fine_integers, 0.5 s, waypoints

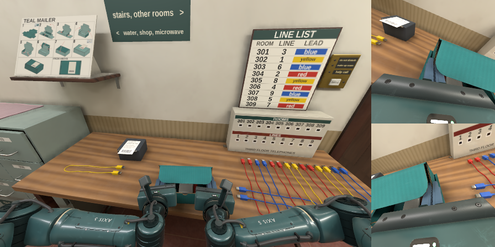R 469 -93 919, 96 -8 -26, -10 -99 -5, 2. L 479 90 919, 96 5 -27, 8 -99 8, 2. Base. Head 0 27. Camera 121 0 1335, 89 0 -45, 0 -100 0
46862,-9321,91908,24726,-1716,19006,171,47944,8973,91871,24863,1668,18889,198,0,0,0,-19,4715

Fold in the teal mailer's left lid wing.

46668,-8949,92024,24822,-1505,19074,1571,48049,8852,91773,25051,1527,19067,0,-4,-2,-2,-21,4716
